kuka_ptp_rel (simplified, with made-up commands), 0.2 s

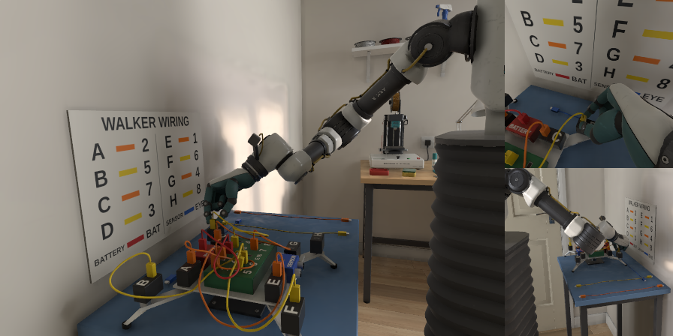R joints -15 50 98 4 -45 108, 445 -533 98, 54 16 -83, 37 -93 6, 1, tips 17 35 124, 16 58 126, 7 45 63, -10 43 56, -22 42 51. Torso joints 399. Base. Camera 883 -24 324, -74 -65 -16, -66 75 -4

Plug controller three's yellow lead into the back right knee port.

PTP_REL {A1 -0.45, A2 0.79, A3 0.64, A4 0.22, A5 -0.34, A6 0.68}
GRIP(4.9)
SET_thumb({thumb_x -0.1, thumb_y -8.0, thumb_z 1.8})
SET_index({index_x -0.6, index_y 8.4, index_z 1.7})
